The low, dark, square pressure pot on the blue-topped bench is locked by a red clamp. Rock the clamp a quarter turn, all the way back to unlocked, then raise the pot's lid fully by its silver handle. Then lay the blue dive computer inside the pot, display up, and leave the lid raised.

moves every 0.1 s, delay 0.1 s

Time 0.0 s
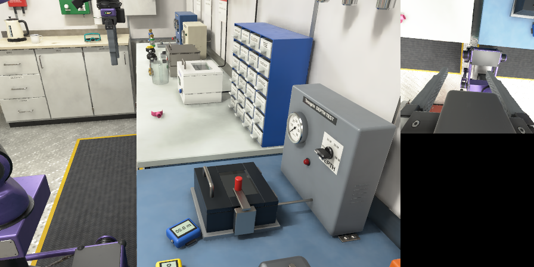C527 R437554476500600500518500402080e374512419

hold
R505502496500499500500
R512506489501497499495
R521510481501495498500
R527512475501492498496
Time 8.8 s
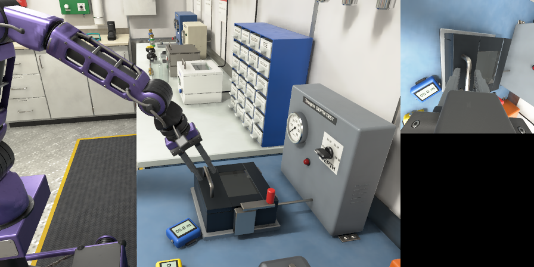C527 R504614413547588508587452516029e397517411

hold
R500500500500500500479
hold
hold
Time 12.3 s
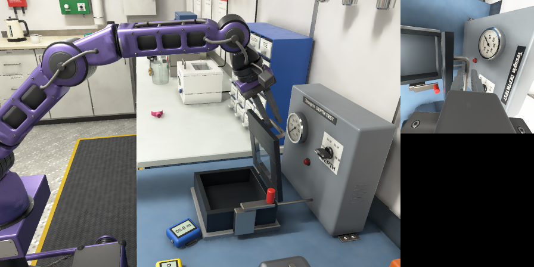C527 R546579420548587509586451517015e429539414

R514501503501500497500
R520503504501500496500
R522505504500500496500
R523507504501500496500
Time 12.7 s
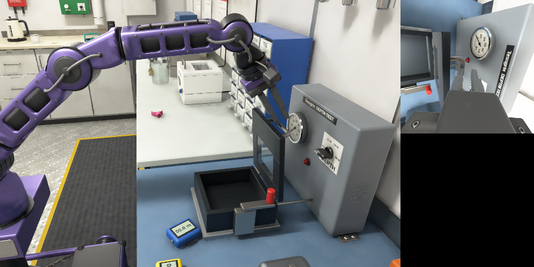C527 R552578421553584510583446516015e432541414

R523508504501500496500
R523509504501500496500
R517508503501500496500
R508505502
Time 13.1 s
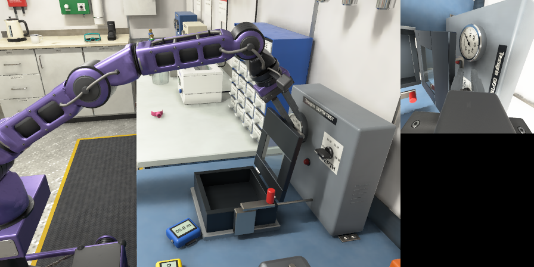C527 R561581423558581511579441515015e439551414

hold
hold
R496493499
R489483497500501501500
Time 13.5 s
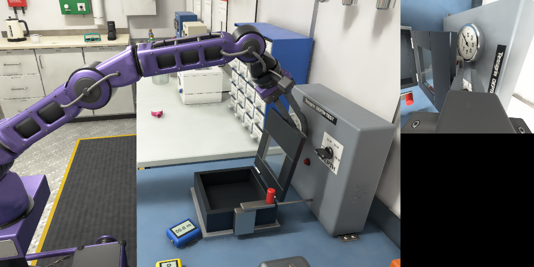C527 R562581423558580511579440515015e440552414

R479470495500503502500
R473468493501504503508
R467484488502509505500
R465506482503513507516e468467505
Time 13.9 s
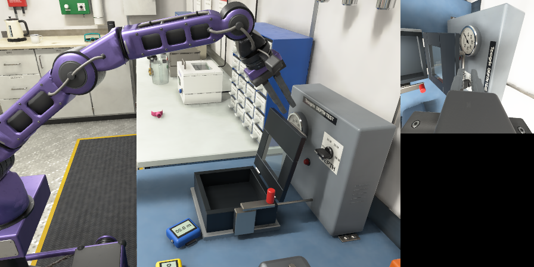C527 R552569421556582509581443510021e434544414

R466519482503515509500e472474506
R467523481503516509507e478480503
R467524481503515509500
R467523481503515510508
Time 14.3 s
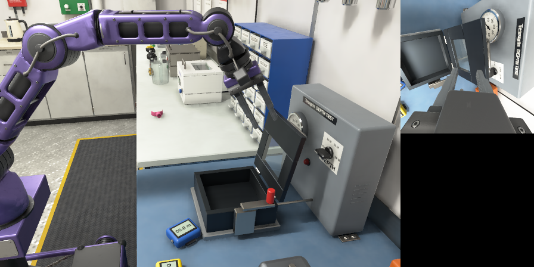C527 R537578412547588502587453487038e421531415

R467523480503516510500
R467524480503516509508
R466525481503515509500
R465525480503515510508
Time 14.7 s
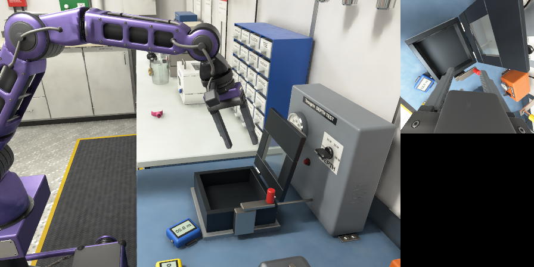C527 R522588404535594497587466464054e413526415

R464526480503515510500
R464526479503516509508
R464525480503516509500
R464525480503515509509
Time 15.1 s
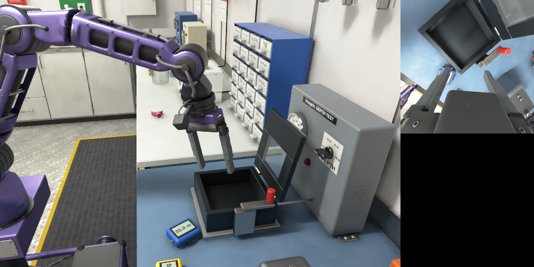C527 R506600395521598495579480443070e408522414

R464526480504515509500
R466528482504515509500
R476533487503514509500
R486537493502512508500
